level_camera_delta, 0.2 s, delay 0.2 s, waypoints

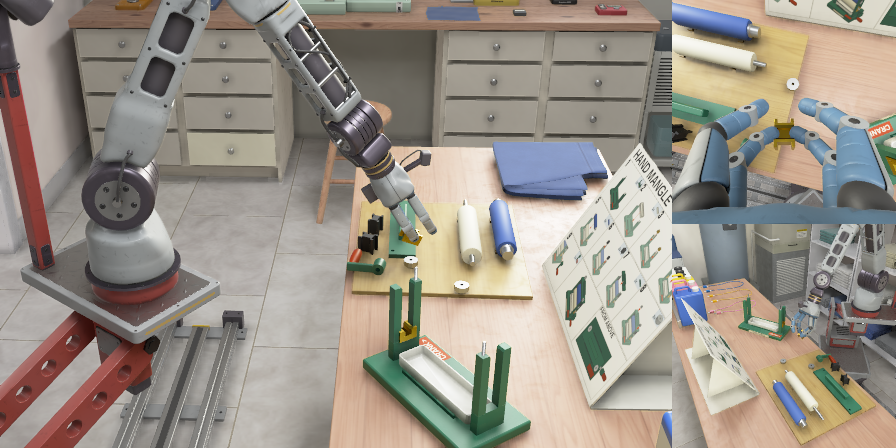R 150 789 1450, 49 86 12, 20 2 -98, 32, tips 19 -24 147, 18 24 147, -18 14 146, -18 -14 146. Base. Camera 947, -1 47 88, 100 1 0

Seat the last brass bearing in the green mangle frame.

R520480400505498501499t500501500i500499500m500484493r500515494 B500500500
